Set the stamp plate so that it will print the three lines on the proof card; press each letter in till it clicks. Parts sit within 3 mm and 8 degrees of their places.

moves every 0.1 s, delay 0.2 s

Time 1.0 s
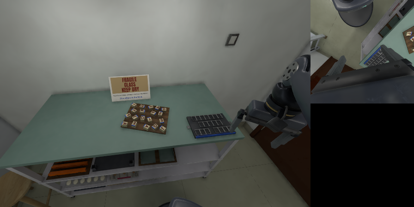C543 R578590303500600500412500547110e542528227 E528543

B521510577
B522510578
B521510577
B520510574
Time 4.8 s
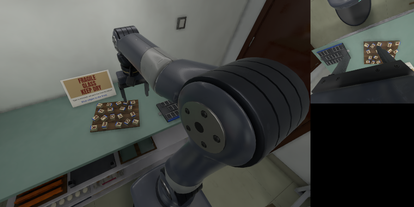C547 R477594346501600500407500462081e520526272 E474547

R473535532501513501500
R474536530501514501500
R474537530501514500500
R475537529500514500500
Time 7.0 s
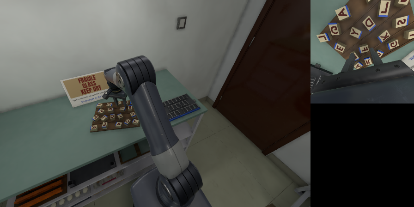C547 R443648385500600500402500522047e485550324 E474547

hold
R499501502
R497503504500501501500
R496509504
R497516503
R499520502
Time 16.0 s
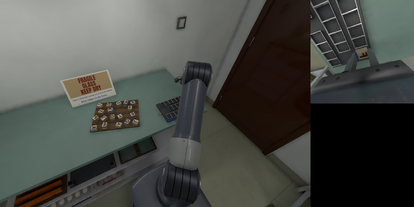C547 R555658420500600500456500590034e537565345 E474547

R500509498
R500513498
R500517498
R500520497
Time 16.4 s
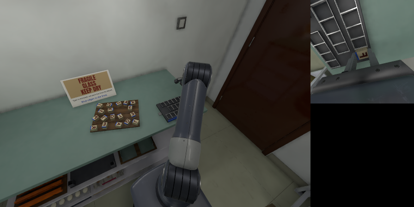C547 R555660420500600501456500590034e537565346 E474547

hold
R500521497
hold
hold
R500511497
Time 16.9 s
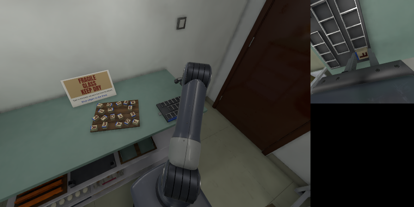C547 R555660421500600501456500590034e537566347 E474547

R500502497
R500500497
R500500497499500500512
hold
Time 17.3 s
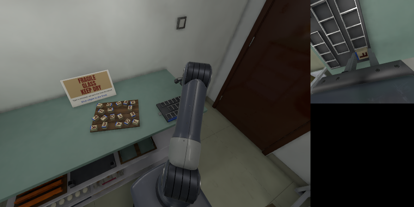C547 R555660420500600500456500590034e537565345 E474547

hold
hold
hold
hold
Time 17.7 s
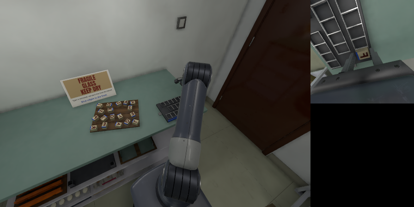C547 R555660419500600500456500590046e537566345 E474547

R500490499
R497481499
R486477497500502500500
R473481495500504500500
R459485492500506500500
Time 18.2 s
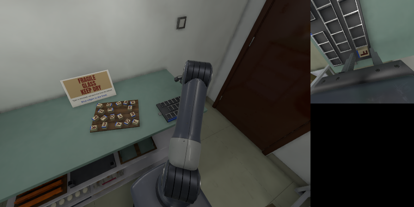C547 R553655419500600500457500590046e537564344 E474547

R450490491500507500500
R447493491500507500500
R447495491500508500500
R448496490500509501500
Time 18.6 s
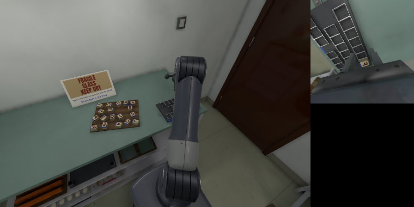C547 R535649416500600499465501594046e528557341 E474547

R447497490500509501500
R446498490500509500500
R447498491500510500500
R447499491500510501500
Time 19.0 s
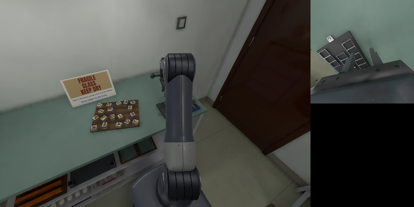C547 R512648412500600499478501597046e518553337 E474547

R448499490501510501500
R447500490501510500500
R447500491500509500500
R447501491500509501500
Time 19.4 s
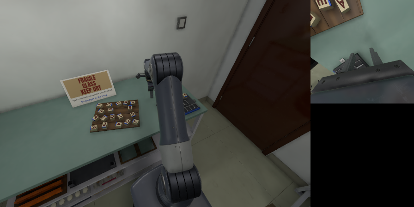C547 R489648408500600500493500600046e507552335 E474547

R448502490500509501500
R448502490500508500500
R449504491500507500500
R453507492500506501500
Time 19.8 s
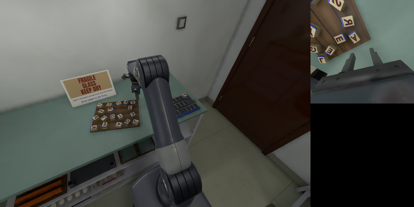C547 R466649405500600500506500600046e496554334 E474547

R460509493500505501500
R473510494500504501500
R487510496
R496506498500501500500
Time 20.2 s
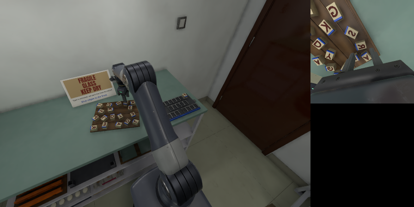C547 R447652402500600500515500599046e486560335 E474547

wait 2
R501499500
R501500500
R502505502
R503510503501500501500
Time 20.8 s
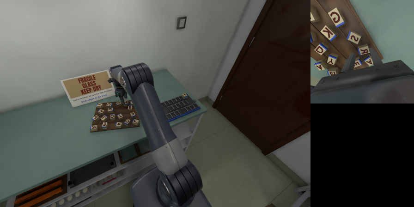C547 R444655401500600500517500599046e483562335 E474547

R503512503
R502512500
R500510499
R500507499
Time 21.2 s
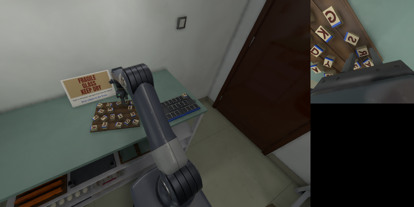C547 R445658402500600500517500599046e484563337 E474547

hold
hold
R501499500500500500478
hold
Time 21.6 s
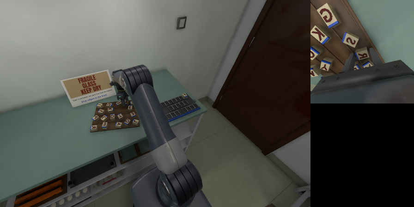C547 R445662402500600500517500599046e483565337 E474547

R501499499
hold
hold
hold
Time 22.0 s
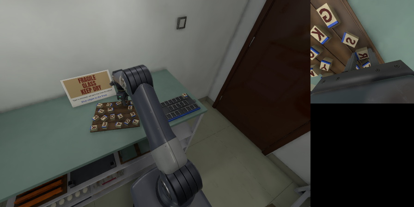C547 R445662402500600500517500599035e483565337 E474547

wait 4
R502499500
hold
hold
hold
R501489500
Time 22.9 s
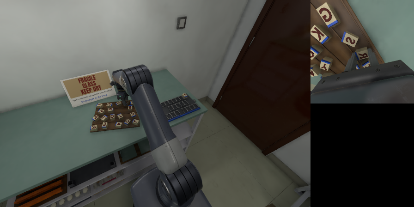C547 R445662402500600500517500599034e483565337 E474547

R502479500
R506474500500499500500
R513474501500498500500
R528478503500496500500
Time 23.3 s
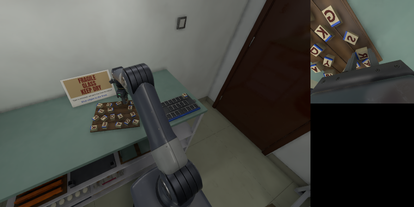C547 R446657403500600500517500599034e484563336 E474547

R542485505500495500500
R549490506499493500500
R551493507500492500500
R553495507500491500500
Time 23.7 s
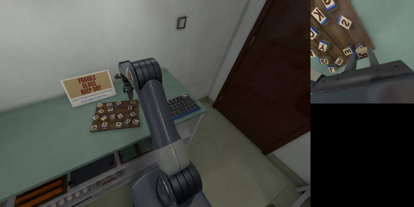C547 R459648404499600500510500599034e491557334 E474547

R554496506500491500500
R554497506500490499500
R553498507500490499500
R552498507500490500500
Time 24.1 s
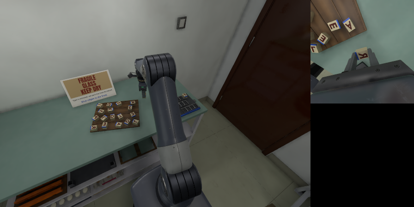C547 R482646407499600500496500600034e502553334 E474547

R554498506500490500500
R553499506500490499500
R552500506500490499500
R552501507500490500500
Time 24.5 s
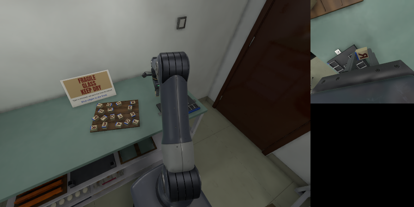C547 R505646411499600500481500598034e512551335 E474547

R553501506500490500500
R553502506500491500500
R552504506501492499500
R547507506501493499500
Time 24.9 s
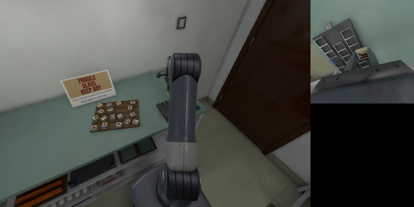C547 R527646414499600499466500594034e522553337 E474547

R539509504500495500500
R527511503500497500500
R515511501500498499500
R505506500
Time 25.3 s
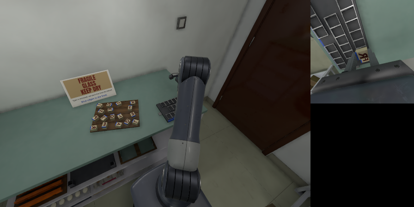C547 R544649416499600500459500591034e532557340 E474547

hold
hold
hold
hold
hold
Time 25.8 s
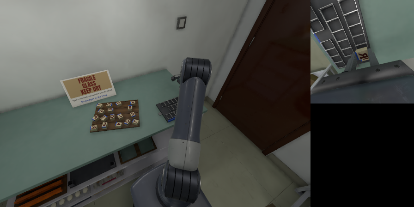C547 R548653416500600500457500590034e533559341 E474547

R499499499
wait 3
R500503498500499501500
R499507498
R500510499
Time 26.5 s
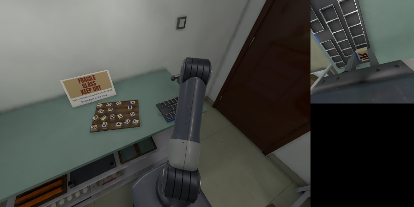C547 R548653416500600500457500590034e533559341 E474547

R500511499501500500500
R500511499
R500509499
R500508499
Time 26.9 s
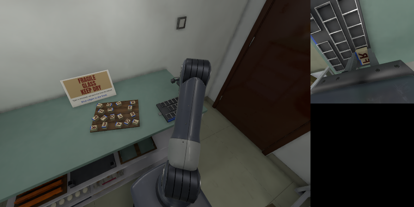C547 R548657416499600500456500590034e534561342 E474547

R500509499
R500509499
R500513498
R500516498
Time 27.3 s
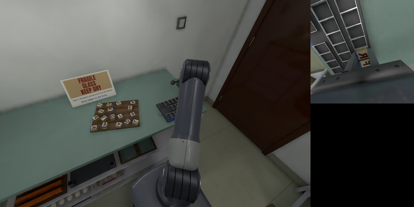C547 R548660417499600501456499590034e534562344 E474547

R499520497
hold
R499521497
hold
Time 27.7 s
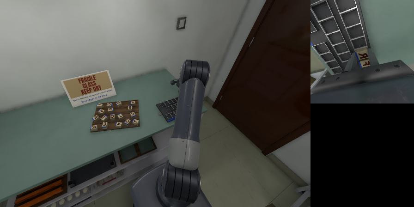C547 R548660417499600501456499590034e534563345 E474547

hold
R500511497
R500502497
R500500497
R500500497500500500512
